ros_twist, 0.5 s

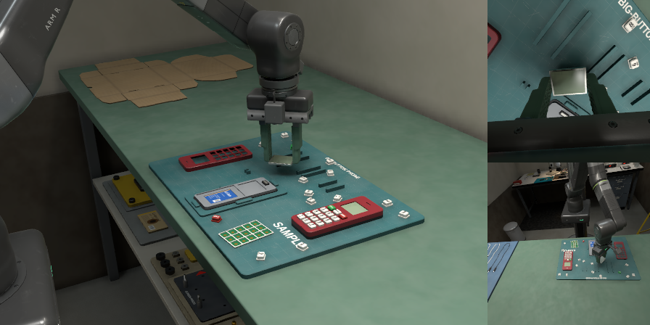R 606 212 45, 0 1 -100, 78 -63 0, 43. Base. Camera 197 -777 507, 29 87 -40, 94 -35 -6

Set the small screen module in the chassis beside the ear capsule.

twist: {linear: {x: -0.139, y: -0.080, z: -0.005}, angular: {x: -0.01, y: 0.01, z: -1.43}}
gripper: {position: 0.040}
cmd_vel: {linear: {x: 0.000, y: 0.000}, angular: {z: 0.000}}
